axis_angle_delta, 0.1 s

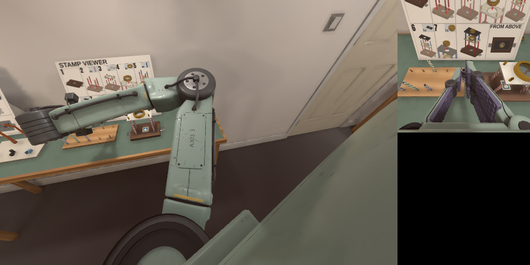R 793 48 144, 76 -30 -58, -37 -93 0, 7. Base. Camera 221 -45 514, 56 -38 -74, -56 -83 0

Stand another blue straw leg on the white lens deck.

position: -1.8 -4.6 2.3; rotation: -0.38 0.44 -0.81 0.2; gripper: 0.0
base: 0.0 0.0 0.0
